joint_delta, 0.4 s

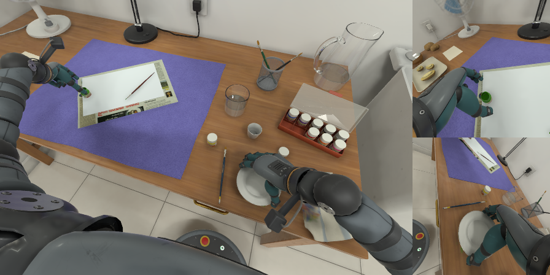R joints 23 46 -48 137 39 -73 18, 315 -55 789, 0 0 -100, 64 77 0, 96, tips 15 -18 119, 21 110 122, 4 107 125, -13 105 121, -28 102 103. L joints 21 63 1 55 53 -52 37, 456 625 812, 30 -17 -94, -50 -87 0, 74, tips 16 -4 125, 23 -92 126, 6 -94 126, -10 -40 66, -22 -39 60. Torso joints 655. Camera 118 24 1281, 50 17 -85, 32 -95 0

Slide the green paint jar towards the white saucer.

R568390466488477399542500t498507502i499493503m500493501r502494501l500500500 L497484497481497523490468t500485499i500518499m500519499r500499499l500500500
